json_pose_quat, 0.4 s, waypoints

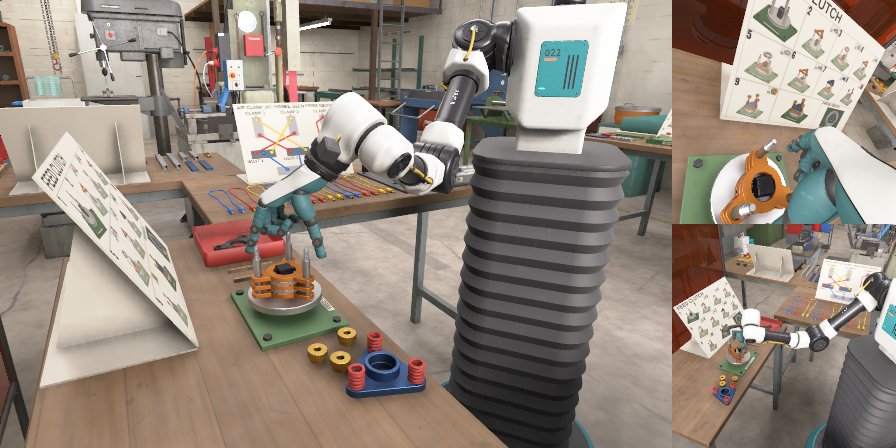R 575 -376 108, 4 1 -100, 25 -97 0, 71, tips 15 -11 123, 16 105 124, 6 44 79, -10 40 75, -22 38 79. Base. Camera 1135 -43 373, -87 -38 -33, -40 92 1
{"arm": {"position": [0.575, -0.376, 0.108], "rotation": [0.004, -0.992, -0.125, -0.021], "gripper": 0.071, "thumb": [0.015, -0.011, 0.123], "index": [0.016, 0.105, 0.124], "middle": [0.006, 0.044, 0.079], "ring": [-0.010, 0.040, 0.075], "little": [-0.022, 0.038, 0.079]}, "base": [0.000, 0.000, 0.000]}

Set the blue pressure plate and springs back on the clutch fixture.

{"arm": {"position": [0.576, -0.372, 0.119], "rotation": [0.003, -0.992, -0.129, -0.020], "gripper": 0.060, "thumb": [0.015, 0.005, 0.125], "index": [0.015, 0.095, 0.126], "middle": [0.006, 0.043, 0.075], "ring": [-0.010, 0.041, 0.066], "little": [-0.021, 0.039, 0.060]}, "base": [0.000, 0.000, 0.001]}
